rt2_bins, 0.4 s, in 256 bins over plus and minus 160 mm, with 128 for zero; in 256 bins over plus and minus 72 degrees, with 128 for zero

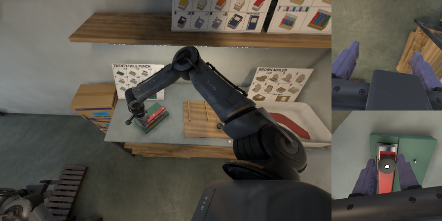R 523 -247 110, 0 0 -100, 100 6 0, 36. L 604 303 151, 0 0 -100, 58 -82 0, 94. Base. Camera 200 -57 810, 30 -44 -85, -82 -57 0

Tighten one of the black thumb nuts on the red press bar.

0 128 128 128 128 128 149 210 128 128 128 128 128 128 0 128 128 128
